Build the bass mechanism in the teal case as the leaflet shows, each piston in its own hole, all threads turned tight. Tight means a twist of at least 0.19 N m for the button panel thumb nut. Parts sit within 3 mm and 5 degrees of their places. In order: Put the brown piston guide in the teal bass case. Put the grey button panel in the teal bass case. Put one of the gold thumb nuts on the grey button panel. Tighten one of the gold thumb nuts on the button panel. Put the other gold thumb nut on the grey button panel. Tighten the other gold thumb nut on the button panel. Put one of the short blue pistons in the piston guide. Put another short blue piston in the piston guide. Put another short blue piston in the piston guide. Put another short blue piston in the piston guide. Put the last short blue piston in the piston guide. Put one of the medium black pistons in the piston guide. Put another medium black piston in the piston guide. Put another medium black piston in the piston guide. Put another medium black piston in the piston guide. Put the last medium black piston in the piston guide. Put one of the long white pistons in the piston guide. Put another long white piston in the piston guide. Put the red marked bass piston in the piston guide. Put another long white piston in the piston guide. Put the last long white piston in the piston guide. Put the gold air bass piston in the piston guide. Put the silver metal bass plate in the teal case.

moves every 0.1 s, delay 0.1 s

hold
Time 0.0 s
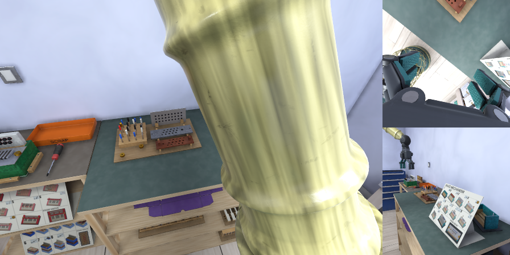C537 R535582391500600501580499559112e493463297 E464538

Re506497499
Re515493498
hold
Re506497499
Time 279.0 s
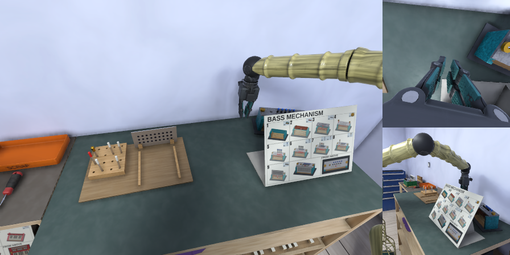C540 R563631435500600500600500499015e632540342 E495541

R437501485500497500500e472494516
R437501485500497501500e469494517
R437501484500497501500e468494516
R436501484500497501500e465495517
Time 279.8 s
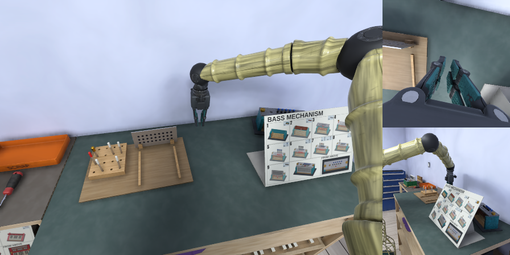C540 R504633420500600501600500509015e598535357 E495541

R436501484501497501500e456500513
R436501484500498501500e455500511
R437502484500497501500e452501510
R437502484e452502508
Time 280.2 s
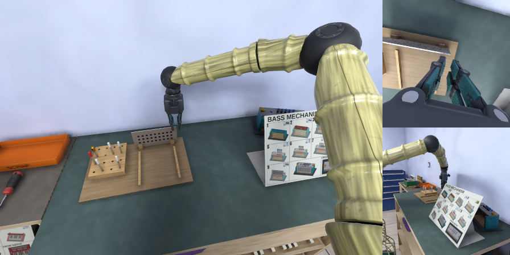C540 R480633413500600501599500512015e582534361 E495541

R437501484501497500500e450503507
R437501484501497500500e449505505
R437501484501497501500e449506503
R437502484500497501500e448506500
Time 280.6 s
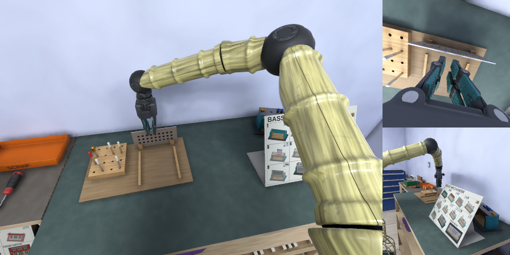C540 R448634405500600502598500517015e554537364 E495541

R438501485500497501500e448507498
R444501486501497501500e453509497
R453501488e460508496
R468501492501499501500e471506497
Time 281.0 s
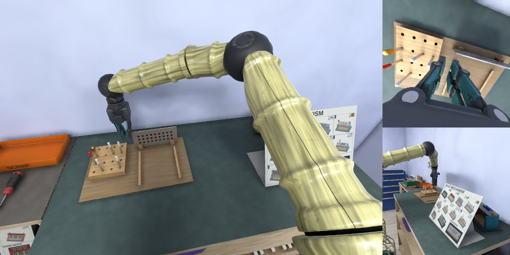C540 R427634399500600502598500521015e537539363 E495541

R481500495e483504498
R492500498
hold
R501499500500500500500
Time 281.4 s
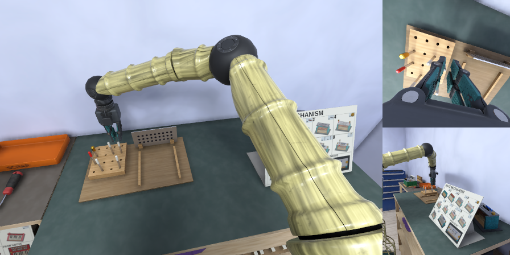C540 R419635397499600502598501522015e528541362 E495541

hold
R500500500
R499502500
R499505500
R500508500
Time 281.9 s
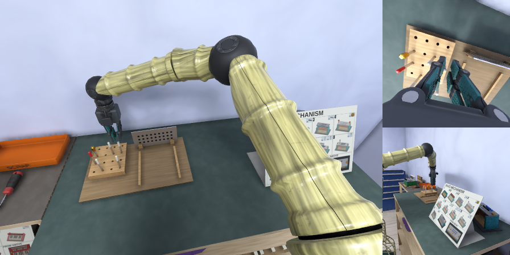C540 R419636397499600502598500522015e528541362 E495541

R500510500500499500500
R499508500
R499506500
hold
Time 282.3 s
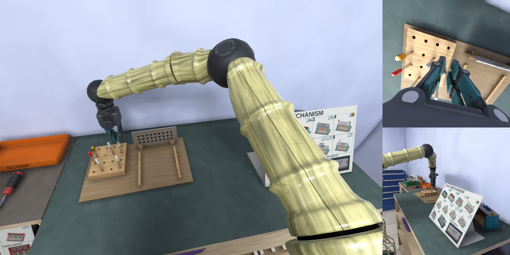C540 R418639397499600502597500523015e527543362 E495541

hold
R501500500500500500493
hold
hold
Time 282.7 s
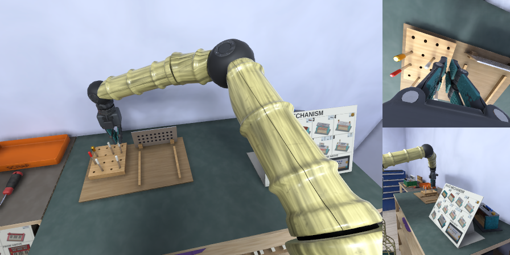C540 R419640397499600502597500523009e527543362 E495541

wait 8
R501501499
hold
hold
hold
R500494500
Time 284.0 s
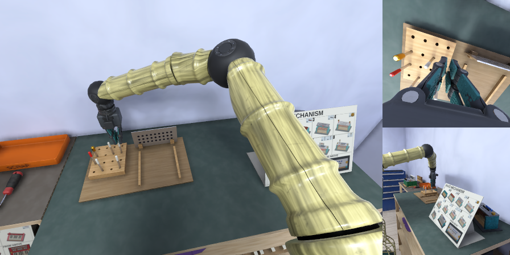C540 R419640397499600502597500523009e527543362 E495541

R500486501e503494499
R502473501e507490499
R507464502500501500500
R517464505
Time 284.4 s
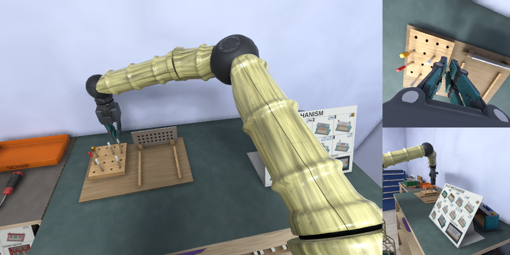C540 R420631397499600502597500522009e529541362 E495541

R528471507499501500500
R541481511499502500500e538487502
R550491514500503500500e545492503
R554496514499503499500e546494502
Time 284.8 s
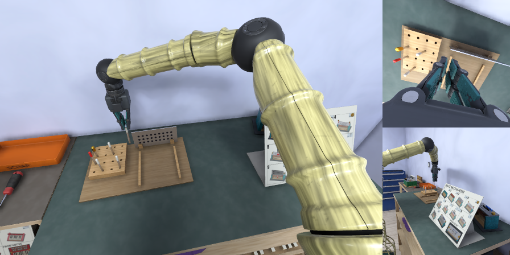C540 R437620402499600502598501519009e546531362 E495541

R554496514499502499500e545494500
R553496514499502499500e544494498
R553496514499503499500e543496496
R553496514500503499500e543497495
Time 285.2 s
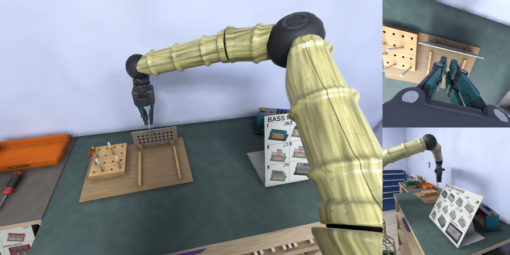C540 R460619409499600501599500515009e566529361 E495541

R554497514500503499500e542497494
R553496514499503499500e541498493
R552496514499503500500e540499492
R553496514500503500500e539498490
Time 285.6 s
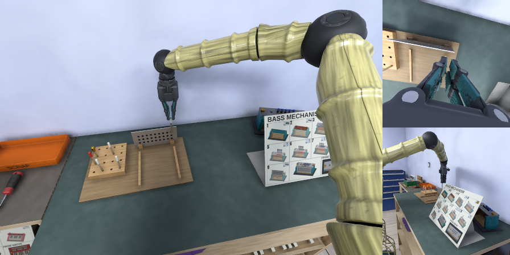C540 R481617415500600501599500511009e580528360 E495541

R554496514500502499500e537500490
R553496513499502499500e535502490
R552497513499503499500e534502489
R553497514500503499500e533503488
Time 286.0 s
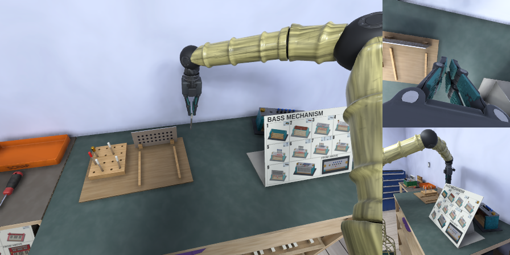C540 R504616421500600500600500508009e597529355 E495541

R553496514500503499500e532503487
R553495514500503499500e530503487
R553495514500503499500e529503487
R552497514e527504487
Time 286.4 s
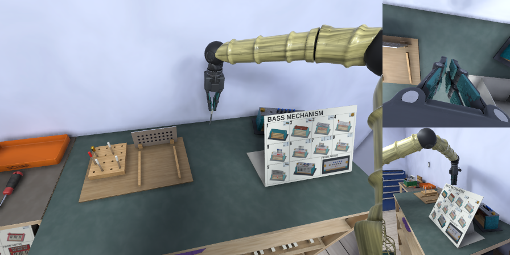C540 R531614429501600500600499502009e615530348 E495541

R553497514500502499500e526505487
R553496513500503499500e524506488
R552496513500503499500e522505488
R552496514500503500500e520505489
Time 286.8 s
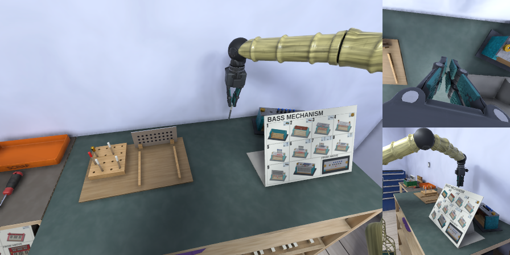C540 R554612435501600500600499499009e626533343 E495541

R552496514500503500500e518505490
R553496514500503499500e516506491
R553496513500502499500e514506492
R552496513500502499500e513506492
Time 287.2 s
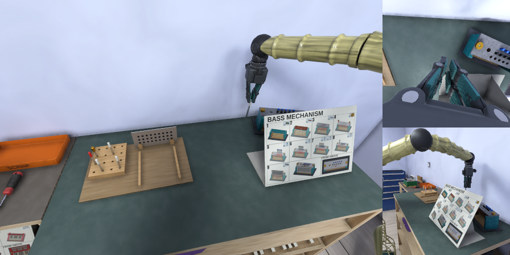C540 R578611442501600500600499495009e634535338 E495541

R552496513500503499500e511506494
R552496514500503499500e509506495
R551496514500503499500e507506496
R547497512e505506498
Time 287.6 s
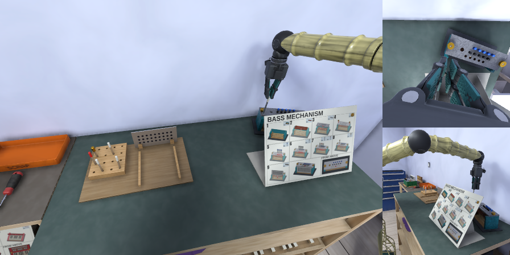C540 R601609448502600499600498490009e638539336 E495541

R541497510500502499500e503506499
R529497508
R518497505
R507498502
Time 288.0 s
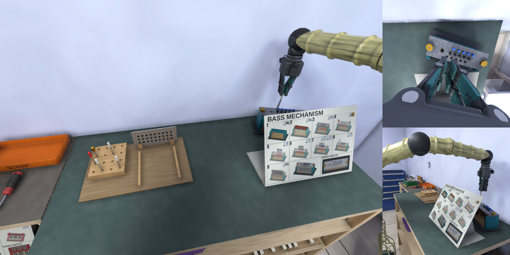C540 R614608452502600499599498488009e639540336 E495541

hold
hold
hold
hold
R498498500
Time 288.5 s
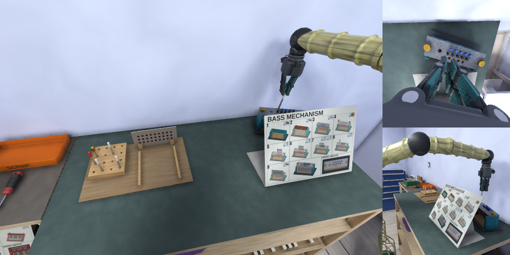C540 R616608452502600499599497488009e639540336 E495541

hold
hold
R499499499
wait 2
R499504500500501499500
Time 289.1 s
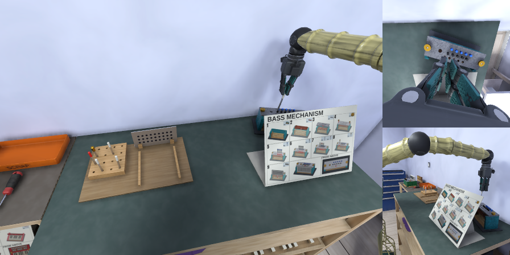C540 R615608452502600499599497488009e639540336 E495541

R498509500499501498500
R498515500
R499520500499500499500
R500524500499500499500e500512504
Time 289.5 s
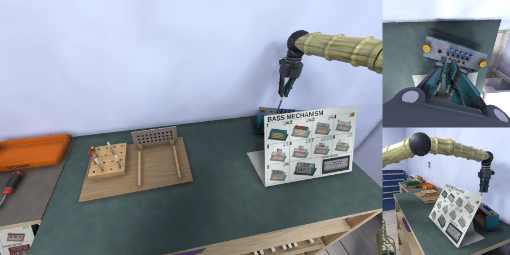C540 R615613453504600498599495488009e638542338 E495541

R500525500
R500526500
R499525499
R498523499
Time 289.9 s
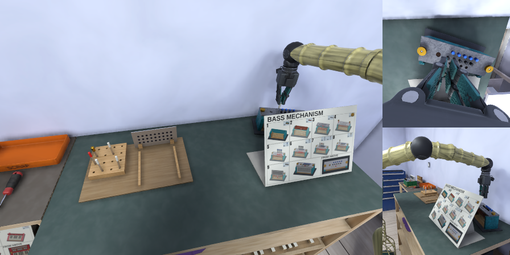C540 R615625453505600497599495488009e638547340 E495541

R499522499
R499517500
R499511499e502507500
R499505499
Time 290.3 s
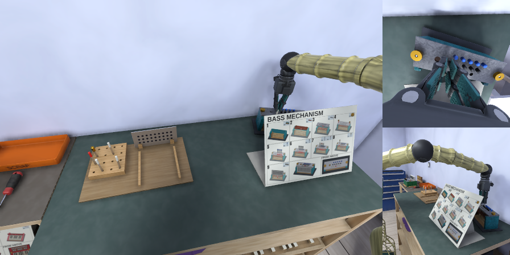C540 R615634453505600497599495488009e637550340 E495541

R500501499500500500506
hold
hold
hold
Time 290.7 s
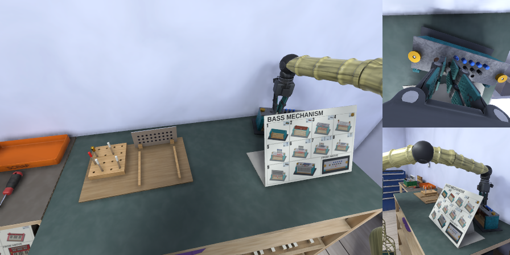C540 R615635453505600497599495488015e638550341 E495541

R499499500
hold
hold
hold
R495494498
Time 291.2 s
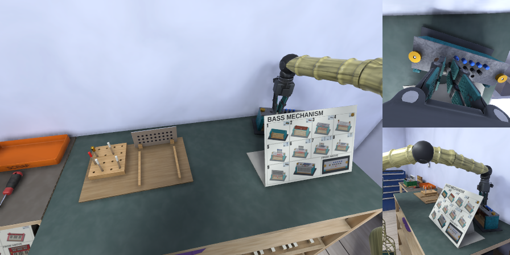C540 R615634453505600497599495488015e638550341 E495541

R488489497
R475487494501499500500
R461489490500498500500e497490499
R448493486500497500500e495491501
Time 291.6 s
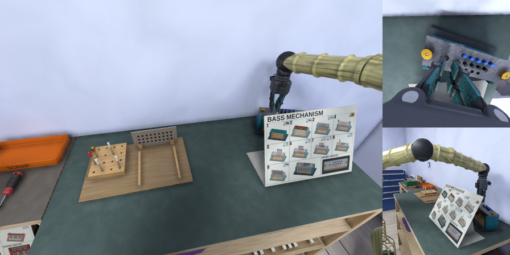C540 R607631451505600498599495489015e637547340 E495541

R440498484500497501500e492492504
R437501484500497501500e488492507
R435501484500497501500e485492509
R436501483500497501500e483492510
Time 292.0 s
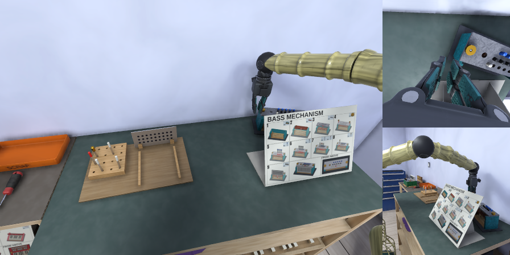C540 R581630444504600498600496493015e634543341 E495541

R435501483500497501500e480493512
R436501484500497501500e477494513
R436501484500497501500e475494514
R436501483500497501500e473494514
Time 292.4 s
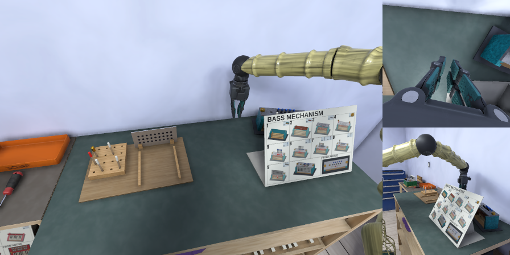C540 R554631436504600499600496498015e625540346 E495541

R437501483500497501500e471496515
R436501483500497501500e468496515
R436501484500497501500e465495515
R437501484500497501500e464497515
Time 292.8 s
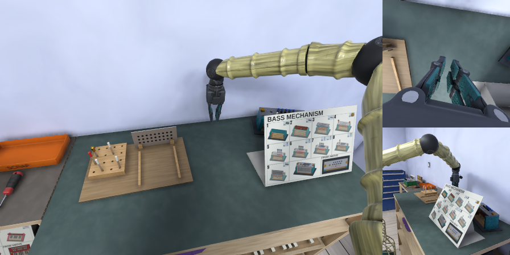C540 R522631427503600499600497503015e607537354 E495541

R436502483501497501500e463498514
R436502483501497501500e460497513
R436501484500497501500e458498512
R436501484500497501500e457502512
